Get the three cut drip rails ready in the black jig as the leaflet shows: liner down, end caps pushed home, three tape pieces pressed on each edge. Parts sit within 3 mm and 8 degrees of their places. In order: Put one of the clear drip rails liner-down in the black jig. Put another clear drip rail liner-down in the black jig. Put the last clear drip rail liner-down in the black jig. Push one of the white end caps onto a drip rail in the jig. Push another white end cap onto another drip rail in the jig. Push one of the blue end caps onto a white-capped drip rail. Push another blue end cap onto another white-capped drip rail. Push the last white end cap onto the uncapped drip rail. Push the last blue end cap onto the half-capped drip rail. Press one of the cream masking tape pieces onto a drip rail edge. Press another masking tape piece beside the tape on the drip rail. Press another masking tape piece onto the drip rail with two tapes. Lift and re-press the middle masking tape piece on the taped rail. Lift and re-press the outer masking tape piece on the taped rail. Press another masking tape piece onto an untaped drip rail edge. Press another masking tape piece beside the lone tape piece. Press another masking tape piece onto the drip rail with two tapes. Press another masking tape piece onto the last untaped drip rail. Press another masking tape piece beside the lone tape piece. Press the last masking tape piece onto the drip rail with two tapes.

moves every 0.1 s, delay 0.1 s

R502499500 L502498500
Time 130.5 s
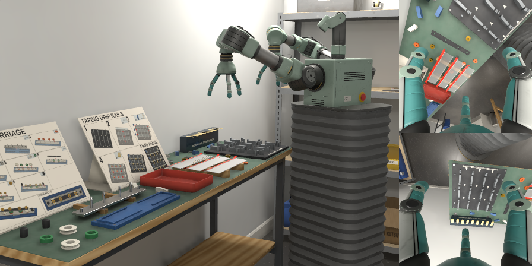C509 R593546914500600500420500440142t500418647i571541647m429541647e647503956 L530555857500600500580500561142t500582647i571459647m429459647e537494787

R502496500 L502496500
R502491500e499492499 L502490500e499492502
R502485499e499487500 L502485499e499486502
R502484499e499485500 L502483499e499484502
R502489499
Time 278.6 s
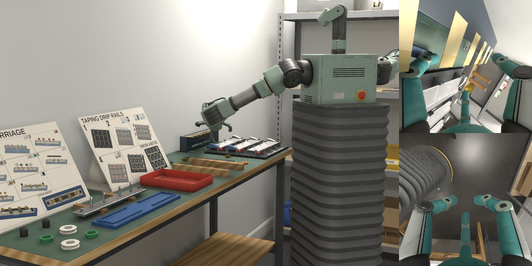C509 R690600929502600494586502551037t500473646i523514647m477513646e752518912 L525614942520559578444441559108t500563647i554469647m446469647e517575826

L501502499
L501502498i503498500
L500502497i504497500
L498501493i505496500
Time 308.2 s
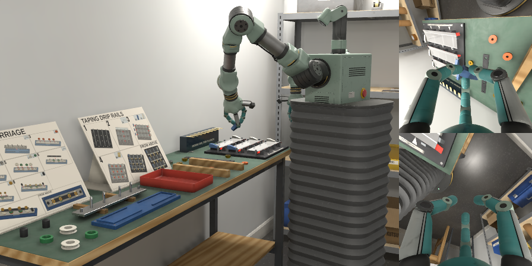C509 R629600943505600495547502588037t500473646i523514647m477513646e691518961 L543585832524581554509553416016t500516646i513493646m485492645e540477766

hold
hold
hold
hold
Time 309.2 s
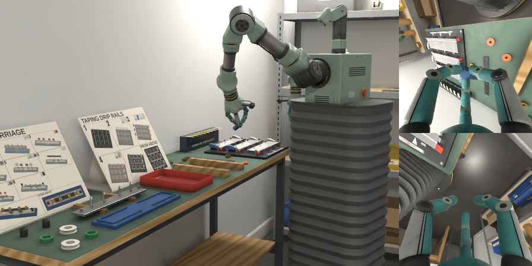C509 R629600943505600495547502588037t500473646i523514647m477513646e691517961 L544585830527581553501554416016t500516646i513492645m485492646e541476765

L496489487499516515500
L498491487500519517500
L501493489501521518500e511491495
L504495492502522519500e509495491
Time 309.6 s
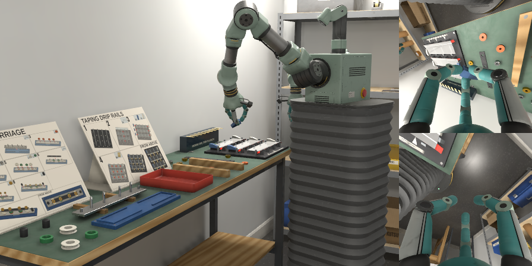C509 R629600943505600495547502588037t500473646i523514647m477513646e691517961 L542582826523585548480552417016t500516646i513492645m485492646e545471765

L505497494503523519500e506500488
L507499496504523518500e503503487
L507500498505523517500e501507486
L509502500506522516500e499510486
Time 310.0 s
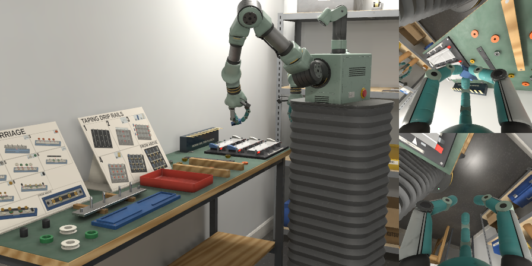C509 R629600943505600495547502588037t500473646i523514647m477513646e691517961 L543581824516587546450547427016t500516646i513492645m485492646e548470761

L509502502507522516500e497513485
L510503504508522515500e496515484
L511503505510523515500e494518483
L511504506510523514500e493522481
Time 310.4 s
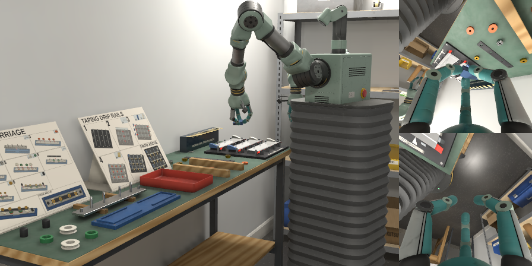C509 R629600943505600495547502588037t500473646i523514647m477513646e691517961 L545582824513587548426541446016t500516646i513492645m485492646e548474756

L511504507511522513500e492526479
L511503507510521511500e493531476
L511503507510520509500e493536472
L510503507510518508500e495545467
